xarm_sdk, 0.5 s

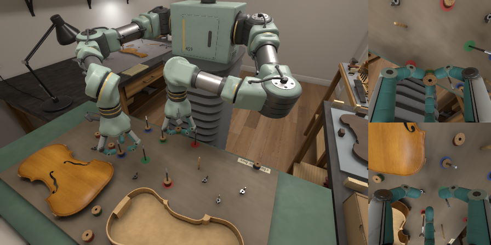R 573 -53 941, 1 0 -100, -96 28 -1, 40, tips 0 -28 133, 24 14 132, -25 14 132. L 407 72 940, 0 0 -100, 89 -46 0, 20, tips 0 18 131, 15 -9 131, -16 -9 131. Base. Camera 848 338 1392, -69 -38 -62, -48 88 0
right.set_servo_cartesian([573.2, -52.9, 940.6, -179.6, -0.1, -106.4])
right.set_gripper_position(240)
right.move_thumb(0.0, -28.0, 132.8)
right.move_index(24.1, 13.7, 132.2)
right.move_middle(-24.8, 13.9, 132.3)
left.set_servo_cartesian([407.5, 72.2, 940.5, 179.9, 0.1, 62.8])
left.set_gripper_position(122)
left.move_thumb(0.0, 18.4, 131.3)
left.move_index(15.4, -8.9, 131.0)
left.move_middle(-15.8, -9.2, 130.7)
base.move(0.0, 0.0, 0.0)

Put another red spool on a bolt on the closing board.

right.set_servo_cartesian([531.3, -171.2, 926.9, -179.7, 0.1, -95.9])
right.set_gripper_position(239)
right.move_thumb(0.0, -28.1, 132.5)
right.move_index(24.2, 13.9, 132.1)
right.move_middle(-25.1, 14.0, 132.2)
left.set_servo_cartesian([500.7, -12.0, 953.2, 180.0, 0.0, 63.8])
left.set_gripper_position(34)
left.move_thumb(0.0, 13.3, 128.4)
left.move_index(8.8, -4.7, 126.8)
left.move_middle(-9.7, -6.0, 127.0)
